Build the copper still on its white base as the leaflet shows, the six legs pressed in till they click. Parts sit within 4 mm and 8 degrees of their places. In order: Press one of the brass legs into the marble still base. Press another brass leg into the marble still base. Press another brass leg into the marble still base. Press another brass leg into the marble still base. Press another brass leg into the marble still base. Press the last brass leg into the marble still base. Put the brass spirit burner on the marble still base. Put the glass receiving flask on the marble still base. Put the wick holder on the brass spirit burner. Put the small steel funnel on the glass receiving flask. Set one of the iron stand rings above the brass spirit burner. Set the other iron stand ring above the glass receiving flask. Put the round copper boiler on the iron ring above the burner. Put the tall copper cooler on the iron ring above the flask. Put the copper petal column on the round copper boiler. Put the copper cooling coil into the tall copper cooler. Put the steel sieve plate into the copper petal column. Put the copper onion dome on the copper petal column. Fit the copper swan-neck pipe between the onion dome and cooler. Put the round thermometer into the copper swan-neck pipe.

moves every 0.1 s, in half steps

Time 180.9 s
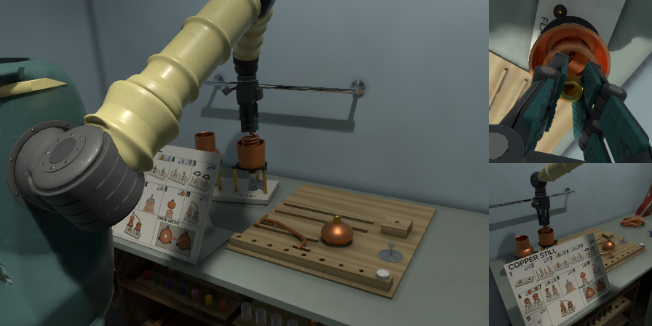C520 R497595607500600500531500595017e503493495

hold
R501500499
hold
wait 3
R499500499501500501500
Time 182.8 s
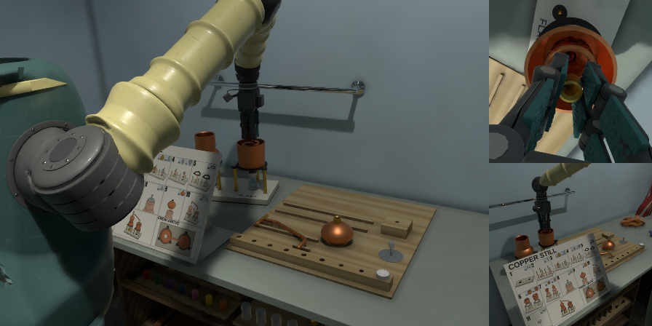C520 R498602606499600500531500595017e505496495

R499510501
R497508500
R499508499
R500508500
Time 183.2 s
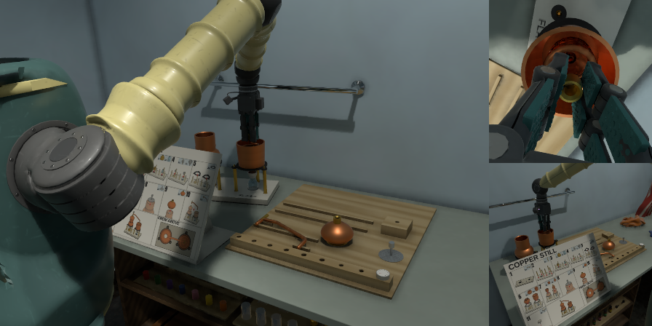C520 R497604606499600500531500595017e505497496

R500508500
hold
R499500499
hold
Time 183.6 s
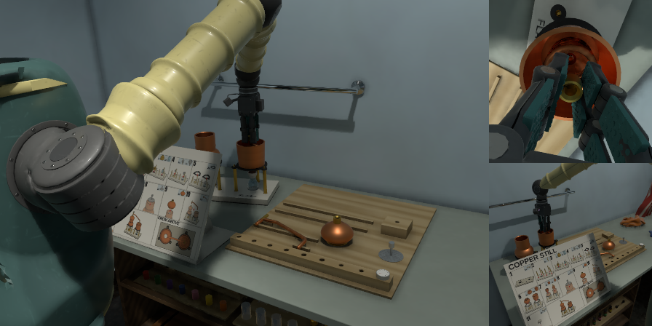C520 R497605607499600501531500595017e505498496

hold
R500502500500500500517
hold
hold
